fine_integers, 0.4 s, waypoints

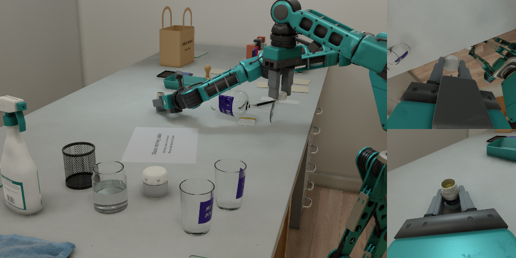R 609 -642 35, 18 -93 -31, -98 -19 1, 36. L 500 -59 218, 0 0 -100, -98 -20 0, 37. Camera 1206 875 557, -41 -84 -36, -90 43 1
60867,-64193,3504,16047,-13156,11546,3633,50007,-5933,21831,24283,-19897,-29,3686

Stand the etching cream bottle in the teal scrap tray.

60726,-63288,5952,16210,-13028,11645,3045,50018,-5949,21820,24285,-19899,-28,3201
